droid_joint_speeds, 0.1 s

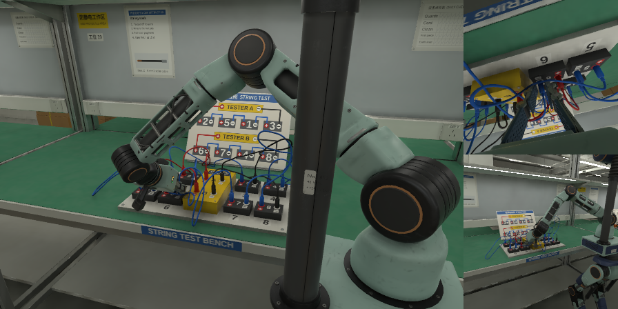R joints -62 55 37 92 -90 77 136, 267 563 911, 77 9 -64, -11 99 1, 22. Torso joints 352. Base. Camera -438 103 1357, 86 34 -37, 37 -93 -1

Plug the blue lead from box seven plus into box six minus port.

[-0.10, -0.07, 0.04, 0.03, 0.10, 0.10, 0.03, 0.83, -0.001, 0.000, 0.000, 0.00]
